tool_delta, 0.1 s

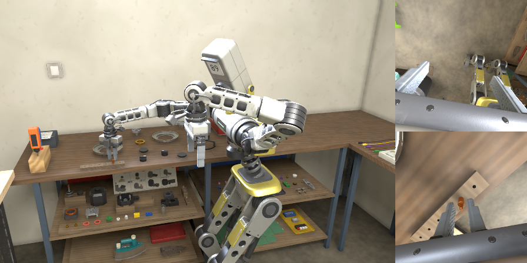R -443 738 1566, 0 100 0, 95 0 -31, 22. L -4 445 964, 0 100 0, -27 0 96, 110. Base. Camera 789, 0 35 94, 100 -1 0

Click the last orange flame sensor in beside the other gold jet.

R500499516500500500500 L500500500 B500500500
